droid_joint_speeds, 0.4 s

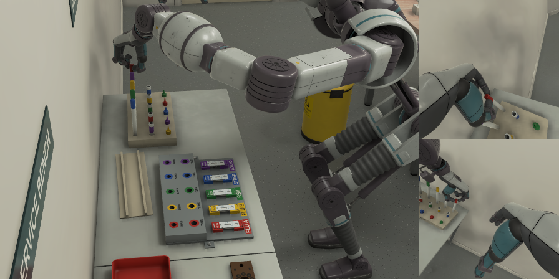R joints 143 52 -73 121 80 -97 66, 659 -160 283, 0 0 -100, 100 0 0, 119, tips 21 -14 152, 30 130 154, 6 130 155. L joints 136 39 -91 94 87 -57 17, 847 45 133, 4 -3 -100, -75 66 -5, 5, tips 24 -38 133, 27 -73 136, 9 -54 93. Torso joints 284. Camera 792 1739 1014, -10 -82 -57, -99 11 1

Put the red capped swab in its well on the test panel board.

[0.00, 0.00, 0.00, 0.00, 0.00, 0.00, 0.00, 0.00, 0.000, 0.000, 0.000, 0.000, 0.000, 0.000, 0.000, 0.000, 0.000, 0.00, 0.00, 0.00, 0.00, 0.00, 0.00, 0.00, 1.00, 0.000, -0.004, -0.002, 0.001, 0.004, -0.002, 0.000, 0.000, 0.000, 0.000]
